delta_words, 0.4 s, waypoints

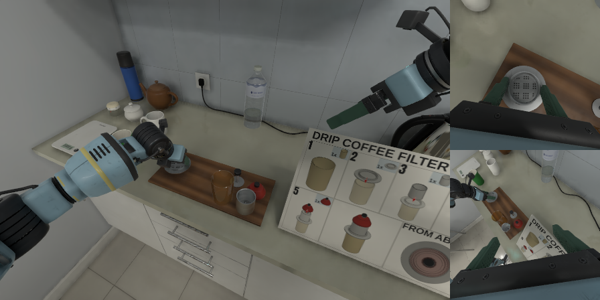R 251 202 349, -37 80 48, 80 1 60, 110. L -173 498 518, 9 86 51, 98 0 -19, 66. Base. Camera 1440, 0 65 76, 100 0 0

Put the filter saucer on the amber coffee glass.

R right 0 L right 72 up 83 near 120 cw 20 close 10
